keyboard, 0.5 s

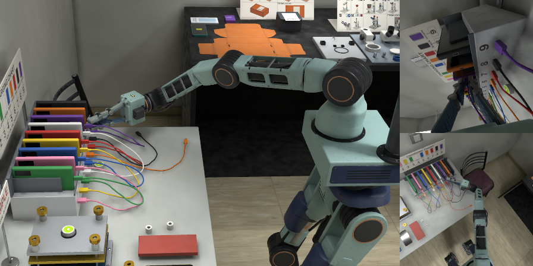R -304 918 1512, -74 0 -67, 0 100 0, 12. Base. Camera 1041, 2 53 85, 100 -4 0

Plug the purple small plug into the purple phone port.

> d2 x12
